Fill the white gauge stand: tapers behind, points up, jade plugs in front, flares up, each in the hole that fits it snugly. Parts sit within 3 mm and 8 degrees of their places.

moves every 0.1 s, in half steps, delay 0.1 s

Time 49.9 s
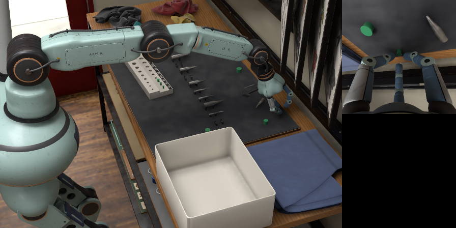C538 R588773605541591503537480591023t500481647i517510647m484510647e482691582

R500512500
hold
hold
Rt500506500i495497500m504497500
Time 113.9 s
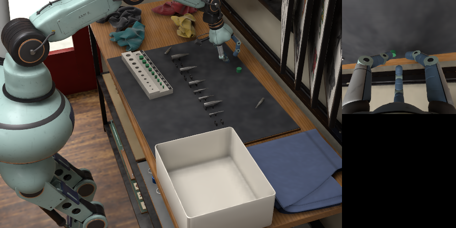C538 R555764676534594507530482594034t500475647i522512646m478512646e463671631

R556518491
R530514496
R508510500
R499504502
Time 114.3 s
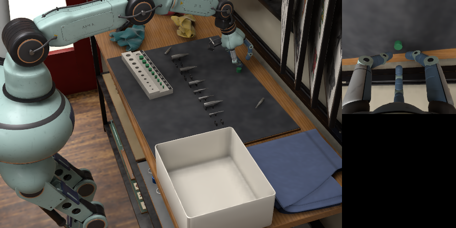C538 R561767675536593507529482594034t500475647i522512646m478512646e466684630

hold
hold
hold
hold
R499516498
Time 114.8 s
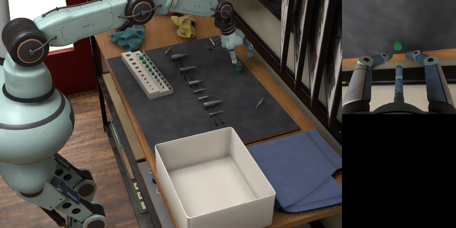C538 R561767675537593507529482594034t500475647i522512646m478513646e466683630

R499530496
R501534496
R501528498
R500518500
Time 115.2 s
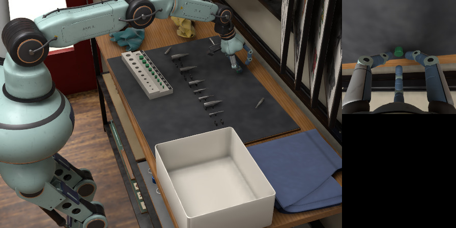C538 R561774675536593507529482594034t500475647i522512646m478512646e466688630

R500510500
hold
hold
Rt500505500i496498500m504498500
